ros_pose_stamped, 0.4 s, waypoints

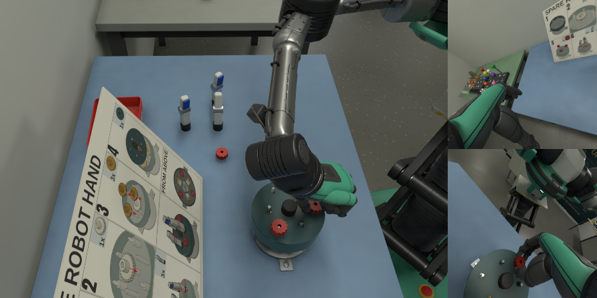R 496 -137 109, 0 0 -100, -93 37 0, 17, tips 15 31 124, 24 63 125, 6 63 125, -10 40 61, -21 40 56. L 543 178 241, 0 0 -100, -100 0 0, 96, tips 15 12 123, 21 -106 124, 4 -106 125, -12 -107 122, -28 -104 102. Base. Camera 849 8 686, -42 -46 -78, -75 66 2
right_pose: {position: {x: 0.4958, y: -0.1369, z: 0.1089}, orientation: {x: 0.560, y: -0.829, z: -0.001, w: 0.001}}
right_gripper: {position: 0.0170}
right_thumb: {thumb_x: 0.0149, thumb_y: 0.0309, thumb_z: 0.1238}
right_index: {index_x: 0.0240, index_y: 0.0629, index_z: 0.1254}
right_middle: {middle_x: 0.0063, middle_y: 0.0629, middle_z: 0.1248}
right_ring: {ring_x: -0.0101, ring_y: 0.0403, ring_z: 0.0614}
right_little: {little_x: -0.0210, little_y: 0.0397, little_z: 0.0559}
left_pose: {position: {x: 0.5428, y: 0.1784, z: 0.2412}, orientation: {x: 0.707, y: -0.707, z: 0.000, w: 0.001}}
left_gripper: {position: 0.0960}
left_thumb: {thumb_x: 0.0151, thumb_y: 0.0120, thumb_z: 0.1231}
left_index: {index_x: 0.0211, index_y: -0.1057, index_z: 0.1242}
left_middle: {middle_x: 0.0040, middle_y: -0.1062, middle_z: 0.1253}
left_ring: {ring_x: -0.0125, ring_y: -0.1069, ring_z: 0.1215}
left_little: {little_x: -0.0281, little_y: -0.1044, little_z: 0.1022}
base: {forward: 0.0000, left: 0.0000, turn_left: 0.000}

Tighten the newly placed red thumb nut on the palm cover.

right_pose: {position: {x: 0.4945, y: -0.1379, z: 0.1085}, orientation: {x: 0.179, y: -0.984, z: 0.003, w: 0.001}}
right_gripper: {position: 0.0023}
right_thumb: {thumb_x: 0.0172, thumb_y: 0.0549, thumb_z: 0.1144}
right_index: {index_x: 0.0219, index_y: 0.0500, index_z: 0.1215}
right_middle: {middle_x: 0.0060, middle_y: 0.0510, middle_z: 0.1199}
right_ring: {ring_x: -0.0101, ring_y: 0.0415, ring_z: 0.0569}
right_little: {little_x: -0.0211, little_y: 0.0402, little_z: 0.0527}
left_pose: {position: {x: 0.5424, y: 0.1778, z: 0.2416}, orientation: {x: 0.707, y: -0.707, z: 0.000, w: 0.000}}
base: {forward: -0.0001, left: 0.0000, turn_left: 0.000}
